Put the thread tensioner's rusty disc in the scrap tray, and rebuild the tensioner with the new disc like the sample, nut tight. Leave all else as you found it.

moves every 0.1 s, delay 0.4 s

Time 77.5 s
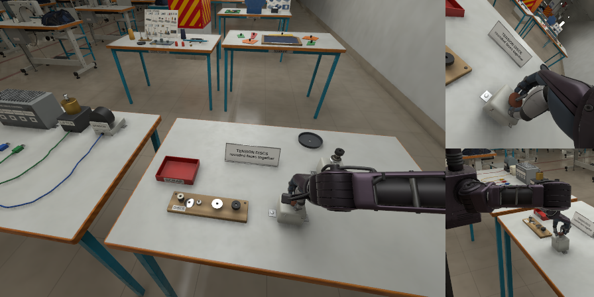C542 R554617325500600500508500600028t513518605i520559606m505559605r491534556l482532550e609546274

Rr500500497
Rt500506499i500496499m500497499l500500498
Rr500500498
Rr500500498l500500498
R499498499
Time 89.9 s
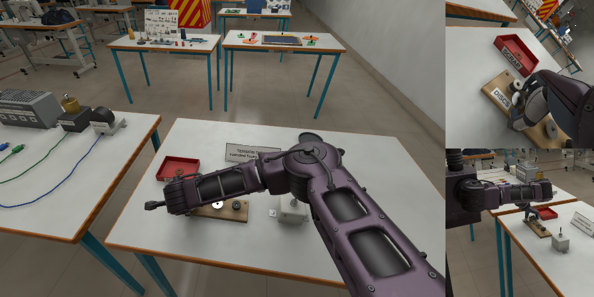C542 R480635334500600500500500600026t513512591i513566591m505537562r492534556l482533550e544567305

hold
hold
Ri500501501
R499501499
hold
hold
R499500500
hold
R499499500
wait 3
Rt500505500i500495500
R500500499
Ri501495500
Ri501494500
Rt501501500i501495500
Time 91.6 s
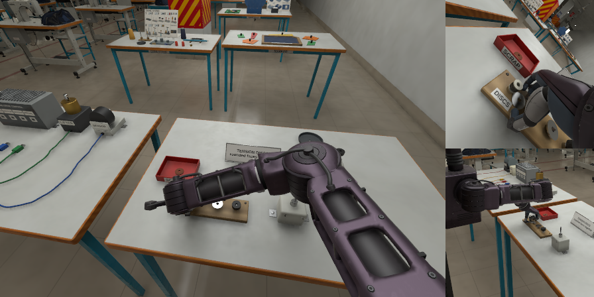C542 R480635334500600500500500600027t513512590i513567592m505537562r492534556l482533550e544567305

Rt500498500i500495500
Rt500496500i501495500
Ri501495500
Ri501495500
Ri500495500
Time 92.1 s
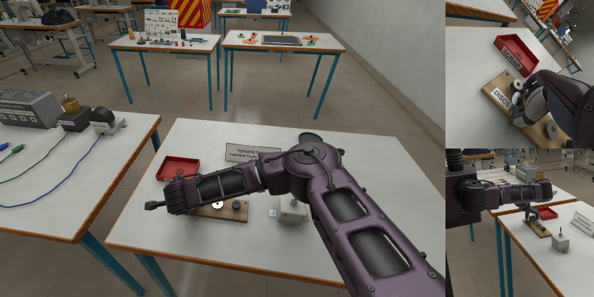C542 R481635334500600500500500600017t514517591i514558592m505537562r492534556l482533550e544567305

Rt500502500i500498499
Rt500506499i500496497m500500499r500500499l500500499
Rm500500498r500500498l500500498
Rt500506499i501494497m500500497r500500497
Rt500505498i501491496l501500498
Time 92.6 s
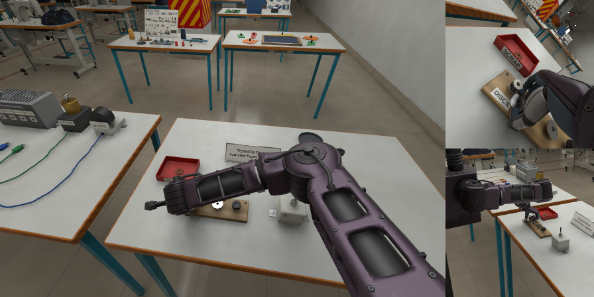C542 R480635334500600500500500600019t513513591i515552592m505537562r492534556l482533550e544567305

Rt500505498i502490496m500500497r500500498l501501498
hold
Rt500506497i502488494m500500497r500500498l500500498
hold
Rt499507497i502487494m500500498r500500498l500500498
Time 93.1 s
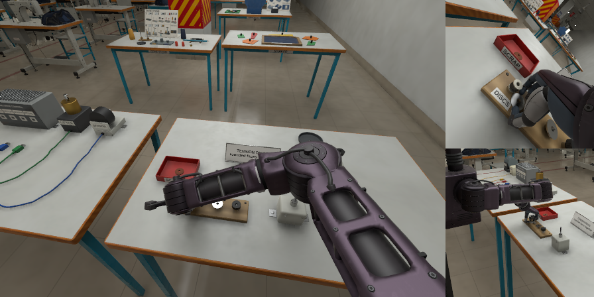C542 R480635334500600500500500600017t514516592i514555593m505537559r492534553l482533547e544567305

R500499499
R501496498t500509496i503486493m500500498r500501498e500491501
R501491498e498483502
R500485498e499481501
R499478499t499509495m500501499r500501499l500501499e501478501
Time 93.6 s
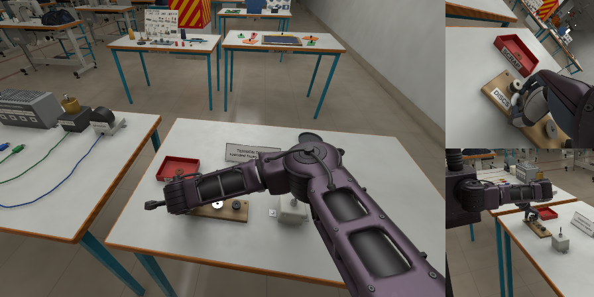C542 R480634334500600500500500600016t514517592i514555593m505537556r492534550l482534545e545566305

R501473499
R510480500e508475500
R519489501e517479499
R519502501m500500499r499501499
R513509501
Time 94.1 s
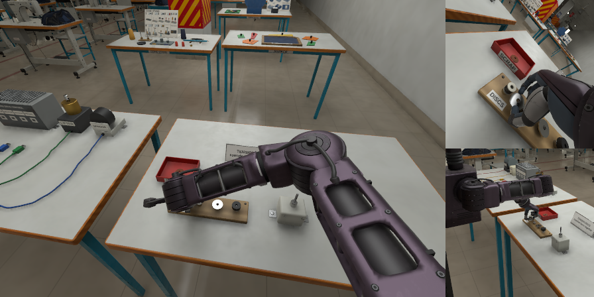C542 R481628333500600500500500600016t514517592i516555593m505537554r492535548l482534544e545558306

R506507501
hold
hold
R499500499
R499500499500499500500
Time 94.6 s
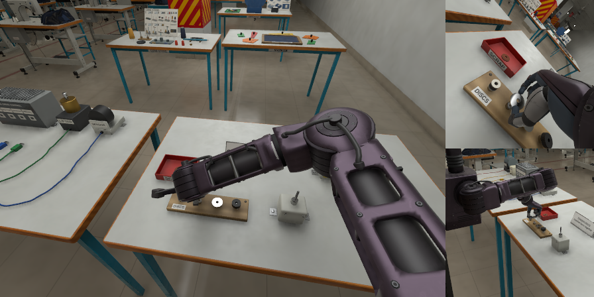C542 R488624334500600500500500600016t513517592i516555593m505538553r491536547l482535543e550552306

hold
hold
hold
hold
hold
R500501499
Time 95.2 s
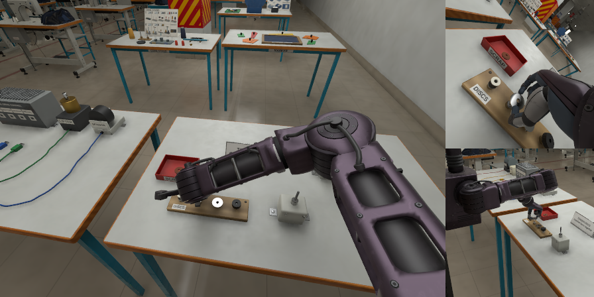C542 R488625334500600500499500600016t513517592i516555593m505538552r491536547l482535543e550552306

R500502499
R500504499
R499505499
R499505499
R499505500
R500505500
R499505499
R499505499
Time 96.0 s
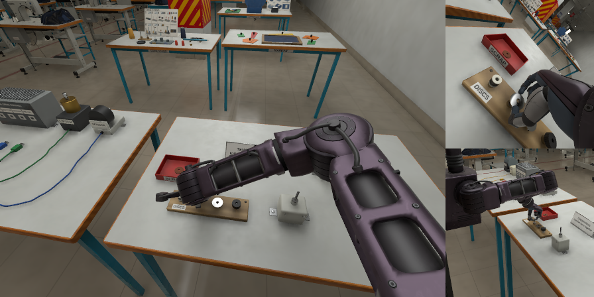C542 R488627334500600500499500600016t513517592i516555593m505538552r491536547l482535543e550554306

R500506499
R500505499
hold
hold
hold
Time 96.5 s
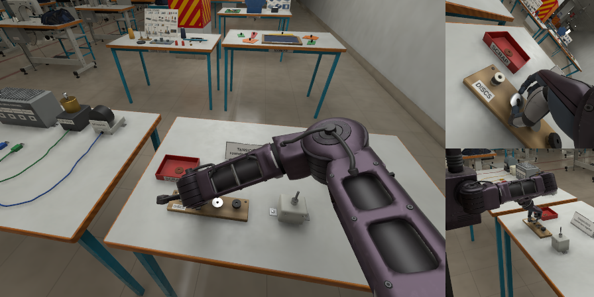C542 R488630334500600500499500600016t514517592i516555593m505538552r491536547l482535543e550556306

hold
hold
Rt500508495i501487494
hold
hold
Rt500506497i501491496
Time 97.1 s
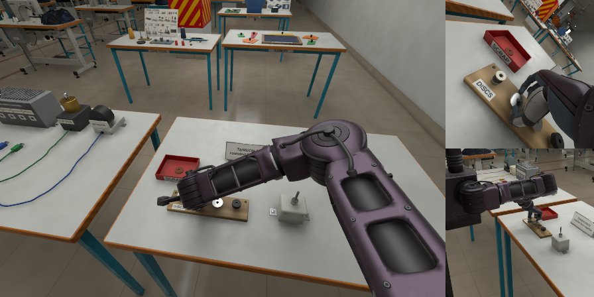C542 R488630334500600500499500600016t514517592i516555593m505538552r491536547l482535543e550556306

R500500500t500501499i501498499
Rt499498500i500501500
Rt499496500i500504500
Rt499493500i499509500m500500501r500500501l500500501
Rt498494499i498511499m500499505
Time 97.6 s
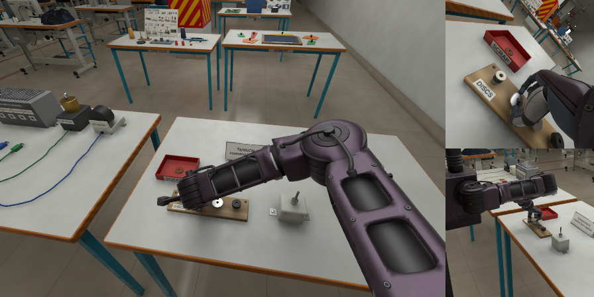C542 R488630334500600500499500600016t514517592i515556593m505538552r491536547l482535543e550556306

Rt499498499i498508498r500498505l500498504
Ri499503498m500500505r500499503l500499503
R499497499t501501499m500500505r501497504l501498503
R499488499m500500505r500499503l501499502
R500480499500502500500l501499502
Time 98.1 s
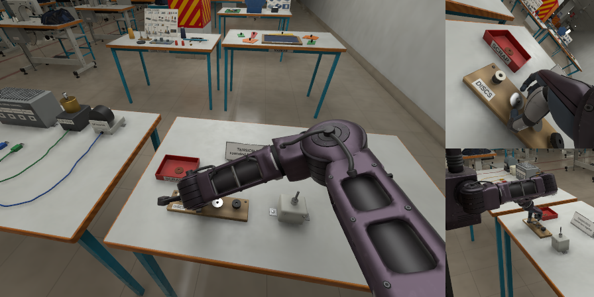C542 R488630334500600500499500600028t512510591i514566592m505537556r491535549l482534544e550556306

R500477499500507500500
R500481499500509500500r500500501l500500501e494482499
R499489499500506500500r500500501l500500501
Rr500500501
R499499499
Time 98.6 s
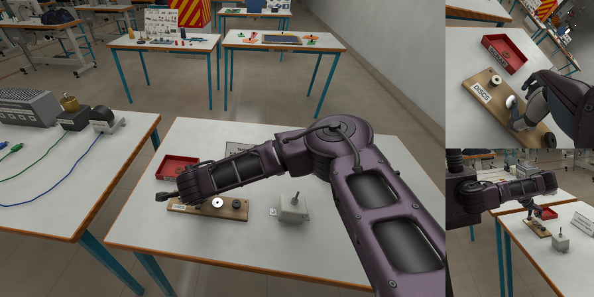C542 R489624334500600500503500600027t513511590i514567591m505537562r491533554l482532548e550553306

Rl500501501
hold
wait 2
R498500500
hold
R499500499500501500500
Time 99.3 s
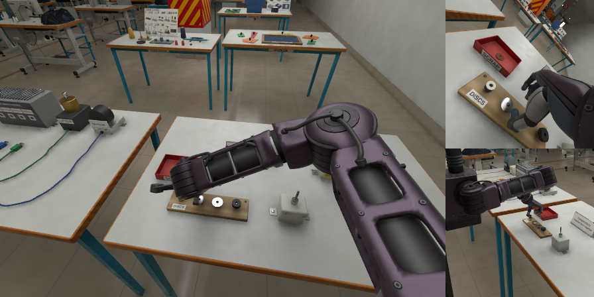C542 R488621334500600500508500600027t513511590i514567591m505537562r492533555l482533550e549549305

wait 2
Ri499500500
Rt500500502i499501503m500500502
Rt501496507i500507509m499501513
Rt501489512i503515513m498516532
Rt500482511i504519509m499541539
Rt500483506i505512504m501549528
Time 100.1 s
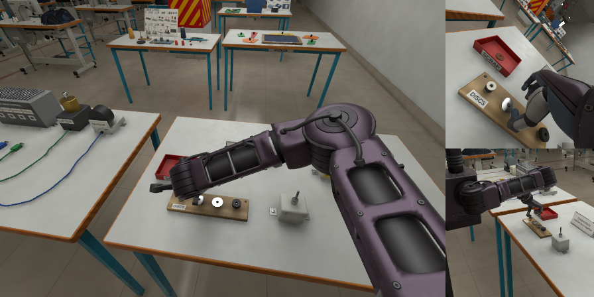C542 R488621334500600500509500600027t513511591i513567592m505537563r492533555l482533550e548549306

Ri505504501m502538511
Rt499495499i503502500m501519501
Ri502502500
hold
Rm500501500
